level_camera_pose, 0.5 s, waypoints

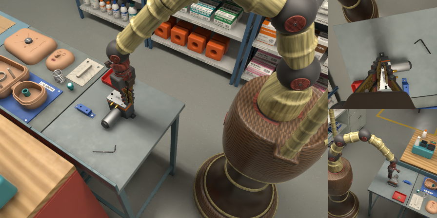R -162 902 697, 0 100 0, -64 0 -77, 9. Base. Camera 1017, 0 81 58, 100 1 0
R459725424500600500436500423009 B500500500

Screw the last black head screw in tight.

R458725424500600500402500522006
